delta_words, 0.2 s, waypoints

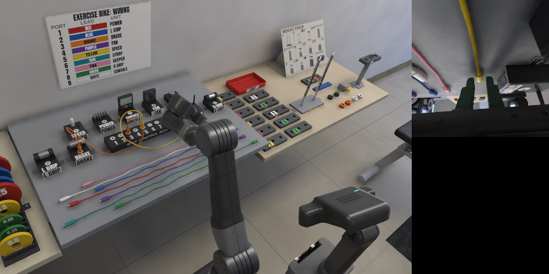R 96 950 1136, 49 72 49, -70 0 71, 19. Base. Camera 974, 8 68 73, 99 -12 0

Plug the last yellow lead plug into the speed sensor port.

R right 1 down 5 away 1 tipaway 0 B500500500
